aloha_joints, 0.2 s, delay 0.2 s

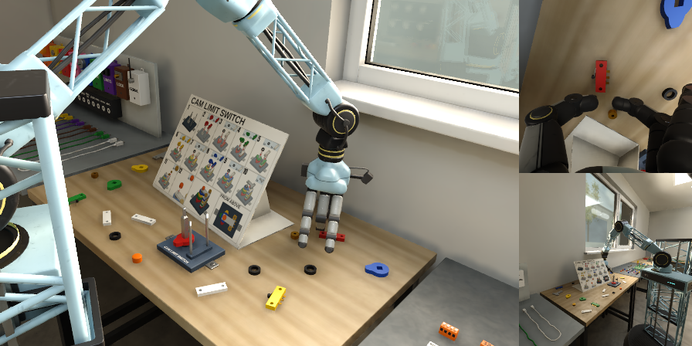R joints 64 49 -20 93 23 43 123, 208 -708 47, 0 1 -100, -79 61 1, 21, tips 0 -24 158, 30 125 157, 0 21 160, -30 124 157. Torso joints 550. Camera -610 -166 636, 83 -37 -43, -39 -92 3
[1.121, 0.855, -0.356, 1.616, 0.399, 0.757, 2.140, 0.14, 0.000, -0.024, 0.158, 0.030, 0.125, 0.157, 0.000, 0.021, 0.160, -0.030, 0.124, 0.157, 0.550]

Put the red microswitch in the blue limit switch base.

[1.119, 0.865, -0.356, 1.601, 0.399, 0.751, 2.147, 0.14, 0.000, -0.023, 0.158, 0.030, 0.125, 0.157, 0.000, 0.021, 0.160, -0.030, 0.125, 0.157, 0.550]
